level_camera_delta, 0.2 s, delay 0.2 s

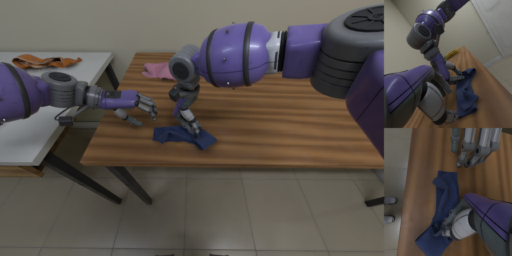R 11 401 307, 51 79 -34, -66 62 43, 0, tips 15 41 125, 22 52 126, 4 49 126, -13 47 122. L -151 365 322, 42 91 8, -89 42 -17, 40, tips 15 -20 124, 21 -74 125, 4 -75 125, -13 -75 122. Base. Head 0 52. Camera 435, 0 78 62, 100 0 0

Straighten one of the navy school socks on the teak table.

R494499503500500500500t507545471i495469483m502486492r500500500 L500500500500500500499t500500500i500500500m500500500r500500500 B500500500 E500500
